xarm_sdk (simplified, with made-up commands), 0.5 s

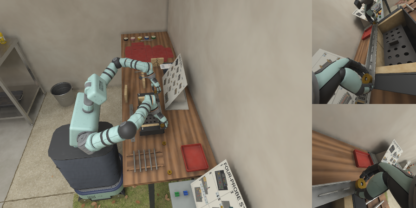R 576 -110 994, 0 0 -100, 66 -75 0, 25, tips 11 20 104, 20 58 105, 5 57 105. L 575 230 994, 0 0 -100, -67 75 0, 25, tips 14 -21 104, 21 -58 106, 5 -59 105. Base. Camera 432 -904 2026, 9 69 -72, 99 -13 0
right.set_servo_cartesian([576.5, -109.6, 994.3, 179.9, 0.0, 41.4])
right.set_gripper_position(264)
right.move_thumb(11.5, 19.8, 104.3)
right.move_index(20.0, 58.3, 104.8)
right.move_middle(5.5, 56.8, 104.6)
left.set_servo_cartesian([574.5, 230.4, 994.4, 179.7, 0.0, -138.2])
left.set_gripper_position(261)
left.move_thumb(14.1, -21.5, 103.9)
left.move_index(20.6, -58.4, 105.6)
left.move_middle(5.0, -59.1, 105.0)
base.move(0.0, 0.0, 0.0)

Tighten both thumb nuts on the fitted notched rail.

right.set_servo_cartesian([575.8, -110.4, 993.8, 180.2, 0.1, 103.9])
right.set_gripper_position(293)
right.move_thumb(11.6, 18.2, 104.3)
right.move_index(20.0, 58.7, 104.8)
right.move_middle(5.5, 58.1, 104.6)
left.set_servo_cartesian([574.2, 229.3, 994.6, 179.5, 0.2, -76.0])
left.set_gripper_position(309)
left.move_thumb(12.8, -18.3, 104.0)
left.move_index(20.5, -61.3, 105.5)
left.move_middle(5.0, -60.8, 105.0)
